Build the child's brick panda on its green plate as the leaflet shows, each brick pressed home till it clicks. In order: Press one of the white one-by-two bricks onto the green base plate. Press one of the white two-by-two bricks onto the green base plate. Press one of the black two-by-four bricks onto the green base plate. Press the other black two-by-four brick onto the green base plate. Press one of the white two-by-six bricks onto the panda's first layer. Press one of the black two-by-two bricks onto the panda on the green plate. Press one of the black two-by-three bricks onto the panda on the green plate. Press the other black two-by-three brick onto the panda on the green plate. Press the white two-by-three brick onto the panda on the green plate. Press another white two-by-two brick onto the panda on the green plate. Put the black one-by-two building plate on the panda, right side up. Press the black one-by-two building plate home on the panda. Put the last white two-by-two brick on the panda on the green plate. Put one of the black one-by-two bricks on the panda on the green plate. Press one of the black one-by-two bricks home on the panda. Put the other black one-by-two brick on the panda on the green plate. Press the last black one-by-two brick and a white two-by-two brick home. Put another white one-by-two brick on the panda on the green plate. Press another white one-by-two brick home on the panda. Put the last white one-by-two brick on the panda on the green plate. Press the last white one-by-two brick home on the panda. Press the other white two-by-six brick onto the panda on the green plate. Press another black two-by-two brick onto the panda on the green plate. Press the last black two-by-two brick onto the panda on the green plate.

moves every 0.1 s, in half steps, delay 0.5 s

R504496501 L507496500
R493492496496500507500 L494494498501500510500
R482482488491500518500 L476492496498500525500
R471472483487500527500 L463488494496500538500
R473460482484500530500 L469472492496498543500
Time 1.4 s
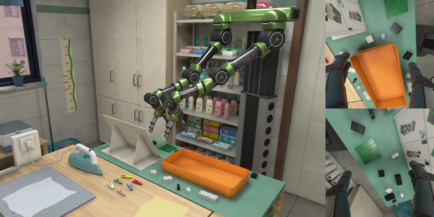C517 R494669688500600500412500452126t500425646i512574647m488574647e550583719 L520659642500600500588500548126t500575645i512426647m488426647e584568644

R477452484484500530500 L484454487496498543500
R480448487483500529500 L498442484496498543500
R481448489484500530500 L501438484496500543500
R484434492481500535500 L507424476494498544500
R493404496476500544500 L517400456491496549500
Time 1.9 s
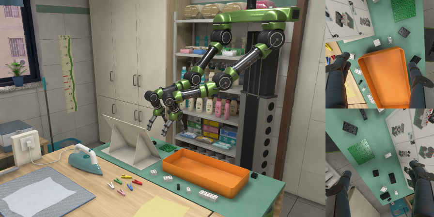C517 R490666686489599494413488452126t500425646i512574647m488574647e554586721 L515658641485599498587514548126t500575645i512426647m488426647e590576645

R508378503472500549500 L528378437488494550500
R524364511474500550500 L534368424485492548500
R537362517476500547500 L534368412483490544500
R543366522478500543500 L529376402482488538500
R547378524480500537500 L525382394479486534500
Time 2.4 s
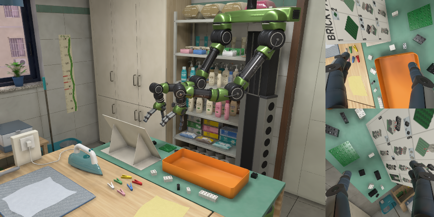C517 R484653683466592481419461456126t500425646i512574647m488574647e564595727 L513644637453588494576543548126t500575645i512426647m488426647e609593646

R544394524482500531500 L524388391479486532500
R537422520487500523500 L530390390478486529500
R523454513 L539390391478484526500
L547390394476484525500
R504494501499500502500 L553390399474482524500
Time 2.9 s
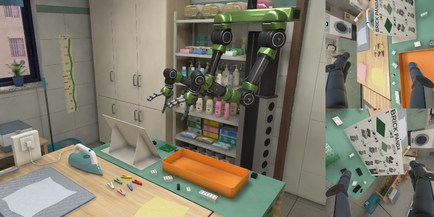C517 R490623686436569465440428467126t500425646i512574647m488574647e583605737 L519615618427566481553571545126t500575645i512426647m488426647e625602644

L560392403474482524500
L569392407473482523500
L577392414471482522500
L585392420471480522500
L590392426469480521500
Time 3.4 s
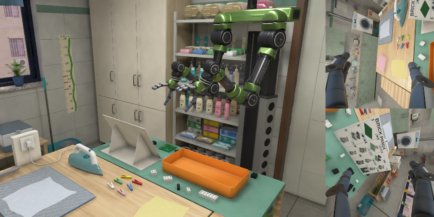C517 R495610689428558461449418472126t500425646i512574647m488574647e591608741 L527590593419545463532588536126t500575645i512426647m488426647e628602638

L596394432471480519500
L597400442470480516500
L590410455474482514500
L572432468479486510500
L543460483488490507500
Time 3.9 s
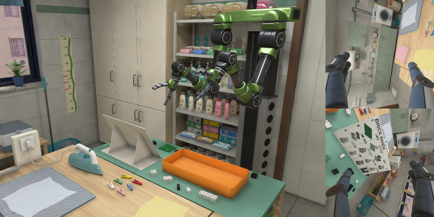C517 R495610689428557460449418473126t500425646i512574647m488574647e591608741 L543565573420521445512597520126t500575645i512426647m488426647e631602633

hold
hold
hold
hold
hold
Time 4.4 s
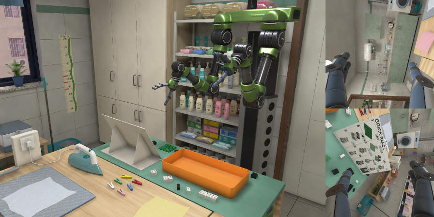C517 R495610688428558461449418472126t500425646i512574647m488574647e591608741 L562546561426501433501600501126t500575645i512426647m488426647e634602629

R503498502 L502498504
L504498505
R503498502
hold
hold
hold
